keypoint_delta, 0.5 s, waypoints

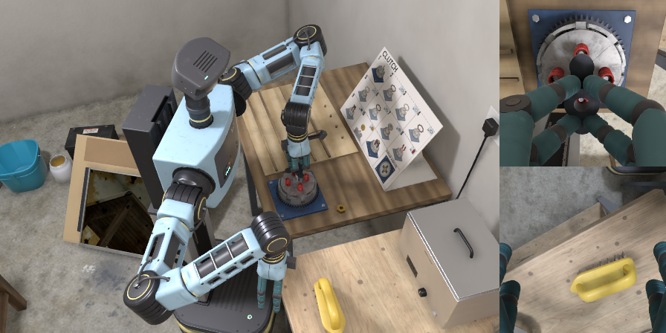R -29 1084 553, 0 100 0, 26 0 97, 112, tips 19 -66 131, 19 66 131, -19 66 131, -19 -66 131. L 53 1171 993, 0 100 0, 24 0 -97, 1, tips 19 8 132, 19 -10 132, -19 -9 131, -19 8 131. Base. Camera 1335, -6 76 65, 100 8 0

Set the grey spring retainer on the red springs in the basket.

R500500500500500500500500500t500500500i500500500m500500500r500500500 L499508501499501505502501496t500492496i500512495m500509496r500492496 B500500500
